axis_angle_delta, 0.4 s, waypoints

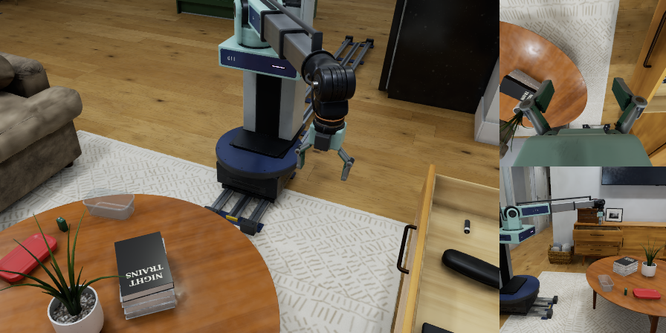R 771 491 757, 0 0 -100, 0 100 0, 96. Camera 1545 657 1333, -74 -34 -59, -42 91 1

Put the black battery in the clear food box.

position: -5.6 9.8 -2.5; rotation: -0.03 1.00 0.01 3.8; gripper: 8.0
